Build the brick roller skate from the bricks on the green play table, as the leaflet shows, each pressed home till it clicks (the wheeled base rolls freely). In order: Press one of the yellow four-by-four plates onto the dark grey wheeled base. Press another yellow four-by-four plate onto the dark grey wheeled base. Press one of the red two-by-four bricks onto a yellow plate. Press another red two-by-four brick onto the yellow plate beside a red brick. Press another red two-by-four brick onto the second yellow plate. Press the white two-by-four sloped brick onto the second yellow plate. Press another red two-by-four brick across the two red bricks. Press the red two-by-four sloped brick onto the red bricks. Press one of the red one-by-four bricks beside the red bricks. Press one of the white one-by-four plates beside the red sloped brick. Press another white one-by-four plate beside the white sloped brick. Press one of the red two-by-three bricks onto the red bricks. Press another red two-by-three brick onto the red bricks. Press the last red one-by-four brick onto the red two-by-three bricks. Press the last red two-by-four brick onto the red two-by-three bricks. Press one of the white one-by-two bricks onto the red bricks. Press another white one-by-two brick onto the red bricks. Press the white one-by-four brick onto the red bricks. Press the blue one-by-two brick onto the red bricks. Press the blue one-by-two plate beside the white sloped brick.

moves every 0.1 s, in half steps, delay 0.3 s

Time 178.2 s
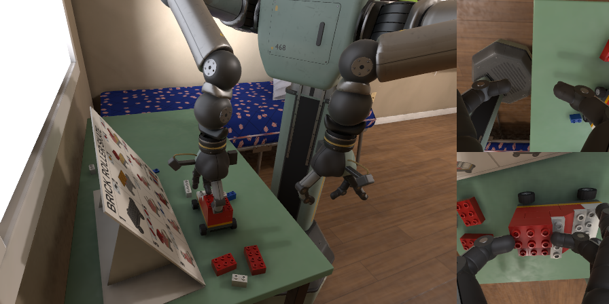C531 R494611375501600498467502594038t500471627i523578645m500527630r477578645e468499436 L556602369500600500406500467045t500532629i523400632m500469631r477398629e622501351

R499476508t500496501 L404514462500494500500t500497501e402506506
R494458517t500498502i500509495m500502501r500509495 L402514462498494500500t500496500i500496496
R481458546i500514492m500501501r500514492 L402514462498492500500t500497500
R470470576i500516490m500501501r500517490e451462549 L404516464500492498500
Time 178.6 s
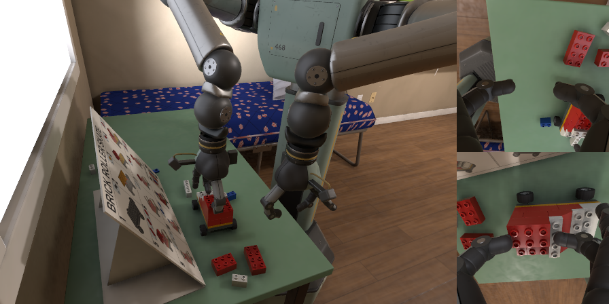C531 R494611375501600498467502594045t500468627i523578645m500531630r477578645e469498436 L535606360501600501407502463041t500532629i523400632m500473631r477398629e603503350

R462484594500500500500t500499501i500513491r500513491 L408522463500494500500
R460492601i500510493r500511492 L418534468498494500500
R460496603502500502500i500507495r500508494 L448546479
R458496601i500505496 L477552490498496500500
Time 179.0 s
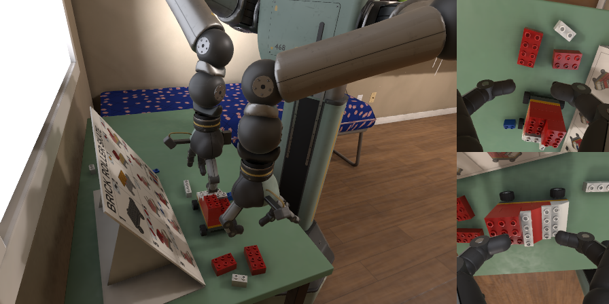C531 R490603387501600498467503594048t500466629i523592637m500532631r477593637e461491443 L514610351503600502409503458037t500529629i523400632m500473631r477398629e581506353

R460496601i500503497 L496534496
R460496603502500500500i500502498r500501499
R460496603e447512590
R458496603502500502500e446528598 L502498502
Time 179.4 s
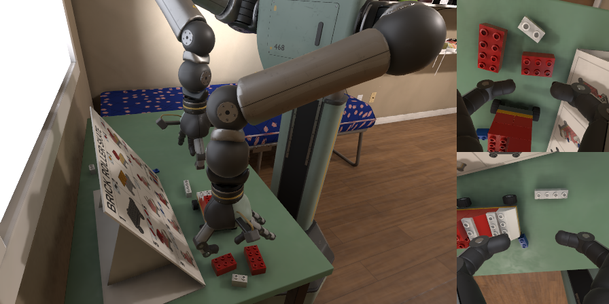C531 R480602409500600498467502594049t500466630i523601631m500532631r477602630e448487459 L504620347503600501411504455037t500529629i523400632m500473631r477398629e567513359

R458496603e451536606
R460496597e457540613
R465496588502500500500e472536601
R473498571
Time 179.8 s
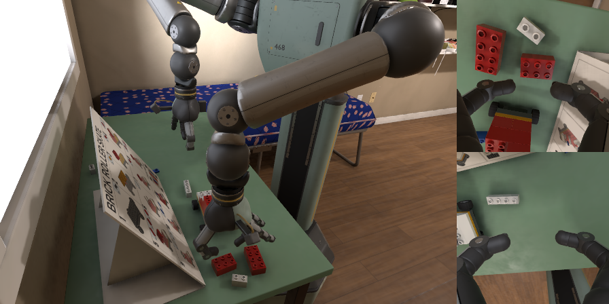C531 R471602431500600499467501594049t500466630i523602629m500532631r477601630e436488480 L504620347503600501411503455037t500529629i523400632m500473631r477398629e567514359

R486498540502500502500
hold
R502498500
hold
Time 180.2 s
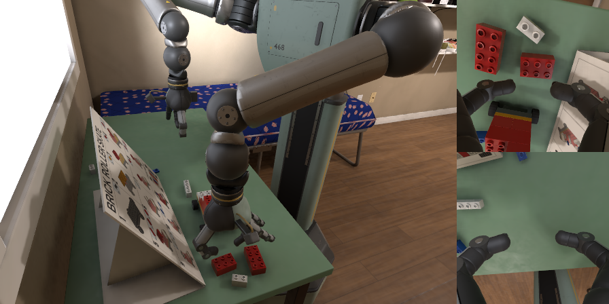C531 R464601448501600499467501594049t500466630i523602629m500532631r477601630e430495503 L503620347503600501411503455037t500529629i523400632m500473631r477398629e567514359

hold
hold
hold
L502498502
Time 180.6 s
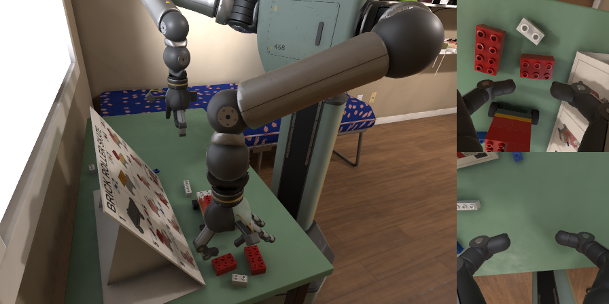C531 R464601449500600500467500594049t500466630i523602629m500532631r477601630e430495504 L504620347503600501411503455037t500529629i523400632m500473631r477398629e567514359

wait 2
L500514500500502502500
L498532496502502502500
L498540496502502500500
R502498500 L500538498
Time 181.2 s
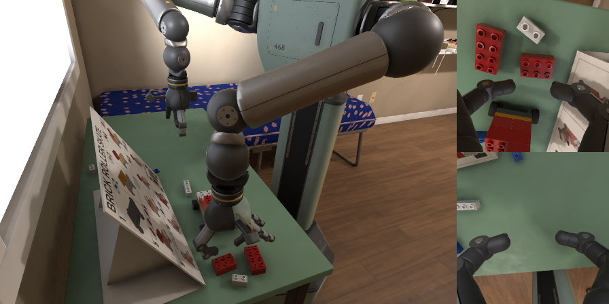C531 R464601449500600500467500594049t500466630i523602629m500532631r477601630e430495504 L503620347503600501411503455037t500529629i523400632m500473631r477398629e567514359

L502530502
L502522502
hold
hold
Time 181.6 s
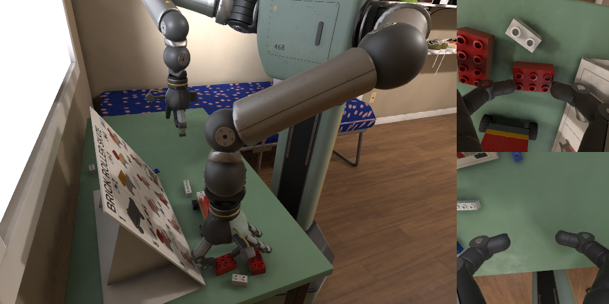C531 R464601449500600500467500594049t500466630i523602629m500532631r477601630e430495504 L503629346503600502410503456037t500528629i523400632m500473631r477398629e564520360

Li500498498m500502500r500501501
Lt500498501i500500499m500506499r500505504
Lt500496499i500503502m500510497r500506505
Lt500492498i500504503m500516494r500506505
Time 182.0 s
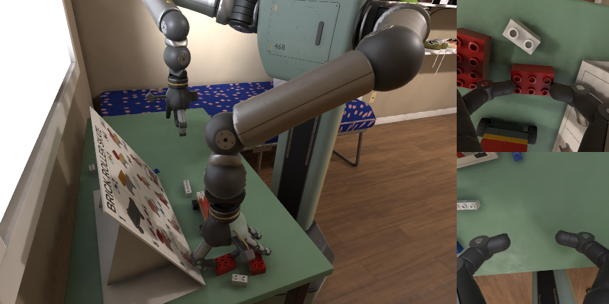C531 R464601449500600500467500594049t500466630i523602629m500532631r477601630e430495504 L502629346502600501410503456036t500527627i523400632m500473629r477398629e564521361

L504510504t500492498i500504503m500517493r500506505
Lt500491498i500503502m500518493r500506505
Lr500507505
Li500502501r500507504
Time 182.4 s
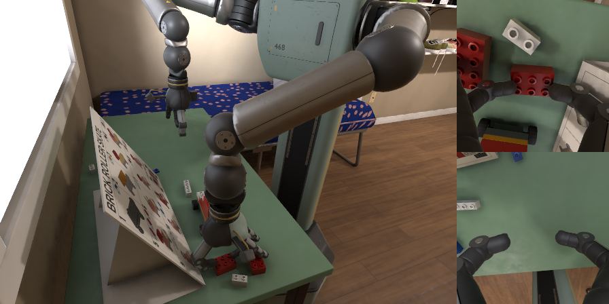C531 R464601449500600500467500594049t500466630i523602629m500532631r477601630e430495504 L502630346502600501410502456034t500526627i523407637m500475629r477404634e564521361

hold
L504508502i500501501r500506503
L504504502r500507504
L504502502
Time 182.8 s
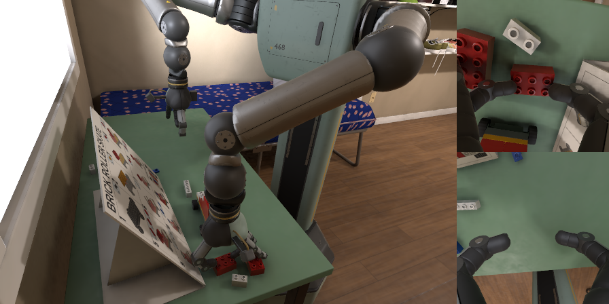C531 R464601449500600500467500594049t500466630i523602629m500532631r477601630e430495504 L502629346502600501410503456033t500526627i523410639m500475629r477412640e564521361

L504498502r500506503
L504496502
L502492504
L502476502500496500500
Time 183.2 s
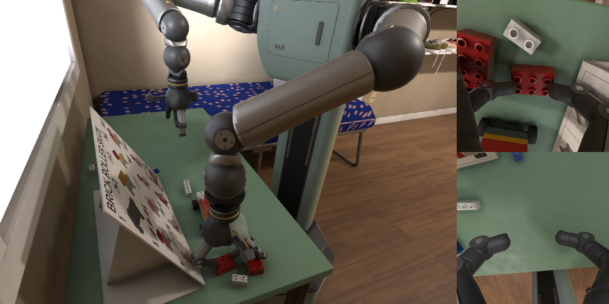C531 R464601449500600500467500594049t500466630i523602629m500532631r477601630e430495504 L502629346502600501410503456033t500526627i523411640m500475630r477419644e564521361

L502458502500488500500t500492497i500501500m500511496r500502501
L504448500500478500500t500495498m500505498
L504446500500468500500
L502446500500462500500
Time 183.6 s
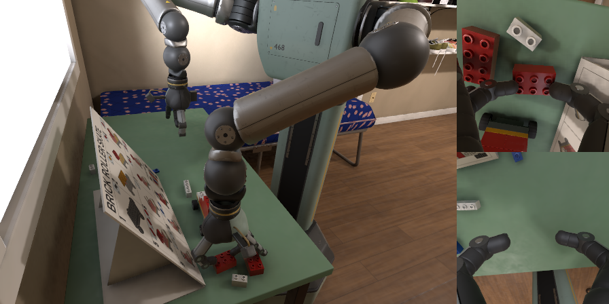C531 R464601449500600500467500594049t500466630i523602629m500532631r477601630e430495504 L503626346502600502411503454032t500527629i523411640m500477630r477422645e565519360

L502448502500462500500m500507497
L504448500500462500500i500495497r500499499
L502446500500462500500t500496498m500506498e504464500
L503448506500462500500e502458502
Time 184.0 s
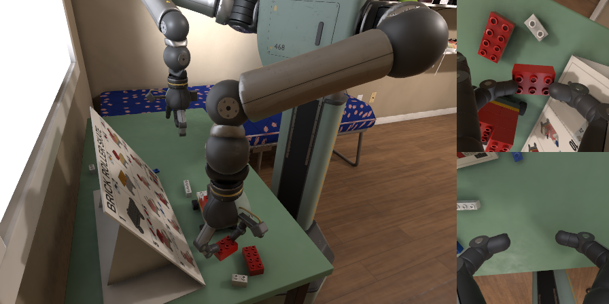C531 R464601449500600500467500594049t500466630i523602629m500532631r477601630e430495504 L503615347502600502425503434033t500527629i523417643m500476630r477423646e568514358

L503450514500462500500m500507497e500458504
L505458526500464498500t500494497m500509496e502466504
L504466536500464500500t500493497m500511496e502470504
L503478544502462500500t500492496m500512494e504480502
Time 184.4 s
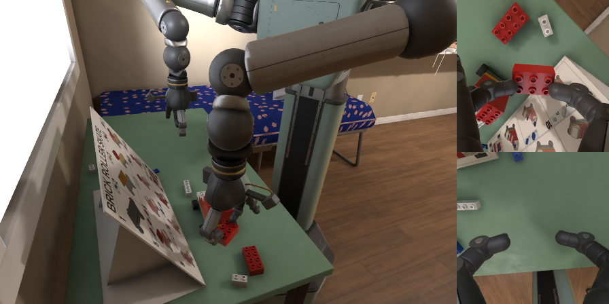C531 R464601449500600500467500594049t500466630i523602629m500532631r477601630e430495504 L503603347501600502447502415033t500527629i523413641m500476630r477422645e571507357

L505488550502462500500t500491495m500514493e502494500
L505496552500462500500t500489495m500516492e498502500
L503498552500462500500e496498502
L503498552500462500500e494490505
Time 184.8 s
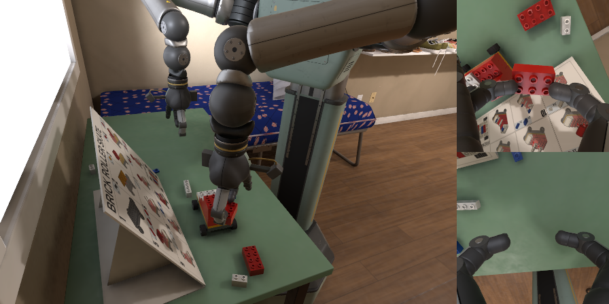C531 R464601449500600500467500594049t500466630i523602629m500532631r477601630e430495504 L503597355500600503473503404033t500526628i523412641m500476630r477422645e572500358

L505500552500464500500
L505504552502464500500
L505510548502464500500
L504520536500466500500
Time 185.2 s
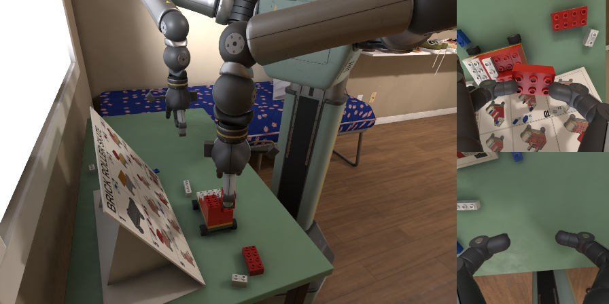C531 R464601449500600500467500594049t500466630i523602629m500532631r477601630e430495504 L503597366500600503501503400032t500526629i523412641m500476630r477422645e573499358

L503530526500470500500
L503522514
L502506504500496500500
hold
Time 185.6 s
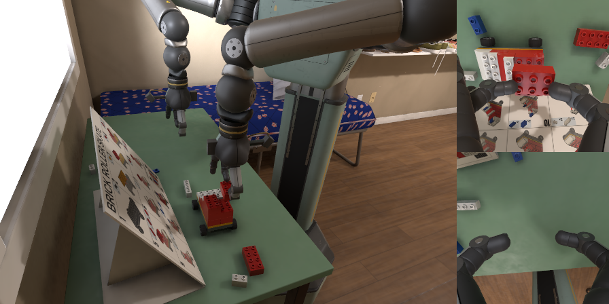C531 R464601449500600500467500594049t500466630i523602629m500532631r477601630e430495504 L504601376499600503527503404032t500526629i523412641m500476630r477422645e572502357

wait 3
L504500498
hold
hold
L502498500
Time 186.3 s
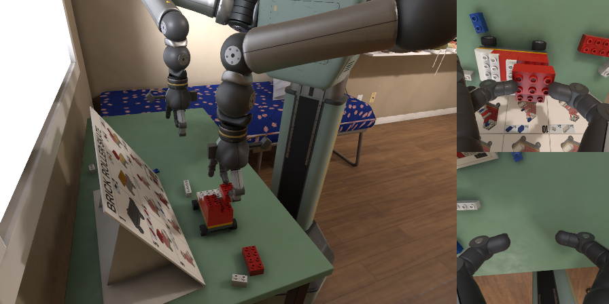C531 R464601449500600500467500594049t500466630i523602629m500532631r477601630e430495504 L504603377499600503532503405032t500526629i523412641m500476630r477422645e571504357

hold
hold
L498504500496500498500
L494512499494500499500
L494516501
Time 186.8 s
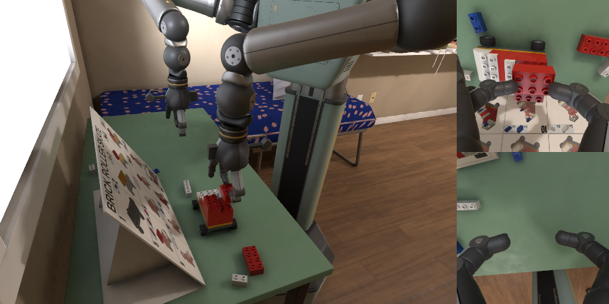C531 R464601449500600500467500594049t500466630i523602629m500532631r477601630e430495504 L504603376499600503532503405032t500526629i523412641m500476630r477422645e571505357

L496516502
L498516502
L500516502
hold
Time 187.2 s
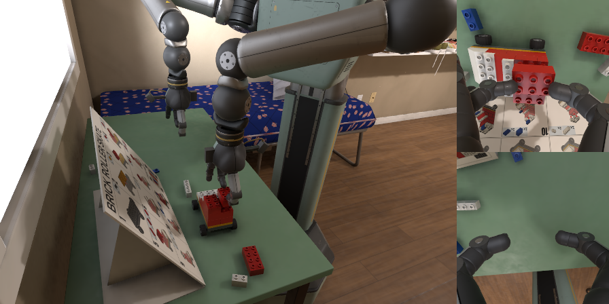C531 R464601449500600500467500594049t500466630i523602629m500532631r477601630e430495504 L502606376500600500532500405032t500526629i523412641m500476630r477422645e569506358

hold
hold
L502498502498500500500
L500500502t500489494m500516493
